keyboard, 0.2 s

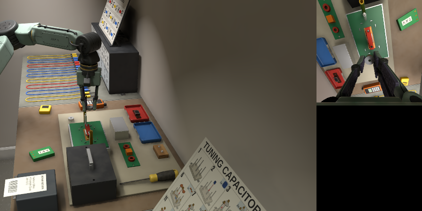R -221 597 1145, 0 100 0, -100 0 -8, 23. Base. Camera 750, 3 45 89, 100 -7 0

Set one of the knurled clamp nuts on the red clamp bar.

> a5 f16 s14 q18 x10
